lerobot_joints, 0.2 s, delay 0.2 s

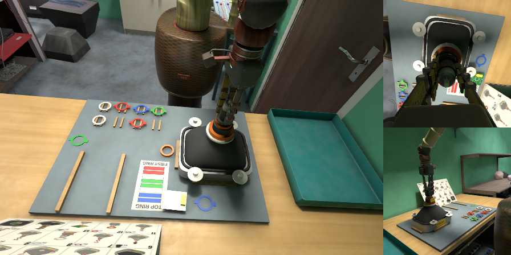R joints -17 19 27 83 0 51 -91, 620 179 1010, 0 0 -100, 96 30 0, 33. Torso joints 253. Base. Camera 1040 96 1400, -66 -1 -75, -13 99 10
{"j1.pos": -16.7, "j2.pos": 19.3, "j3.pos": 27.1, "j4.pos": 82.8, "j5.pos": 0.2, "j6.pos": 50.7, "j7.pos": -90.7, "grip.pos": 25, "t1.pos": 253.2, "forward.pos": 0.0, "left.pos": 0.0, "turn_left.pos": 0.0}

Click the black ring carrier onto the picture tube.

{"j1.pos": -16.6, "j2.pos": 19.2, "j3.pos": 27.0, "j4.pos": 82.8, "j5.pos": 0.2, "j6.pos": 51.0, "j7.pos": -90.7, "grip.pos": 38, "t1.pos": 253.5, "forward.pos": -0.1, "left.pos": 0.0, "turn_left.pos": 0.0}
